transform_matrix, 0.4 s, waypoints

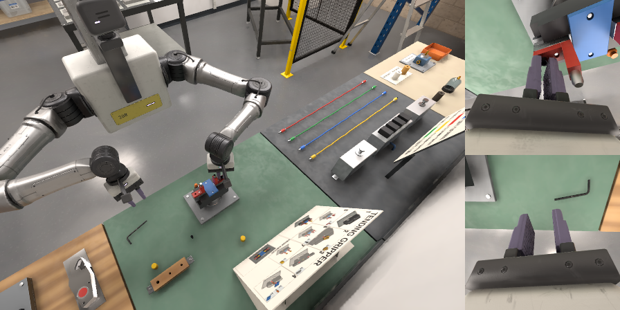R 440 -168 180, 32 5 -94, 16 -99 0, 28. L 506 137 131, 0 0 -100, -53 -85 1, 8. Base. Camera 893 -89 868, -47 34 -81, 59 81 0
right matrix: 0.932 0.162 0.323 0.440 0.154 -0.987 0.051 -0.168 0.327 0.002 -0.945 0.180; gripper: 0.028
left matrix: 0.850 -0.527 -0.005 0.506 -0.527 -0.850 -0.003 0.137 -0.002 0.005 -1.000 0.131; gripper: 0.008
base: 0.000 0.000 0.000

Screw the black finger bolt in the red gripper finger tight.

right matrix: 0.932 0.162 0.323 0.440 0.154 -0.987 0.052 -0.168 0.328 0.002 -0.945 0.180
left matrix: 0.038 -0.999 0.001 0.516 -0.999 -0.038 -0.001 0.142 0.001 -0.001 -1.000 0.131; gripper: 0.000
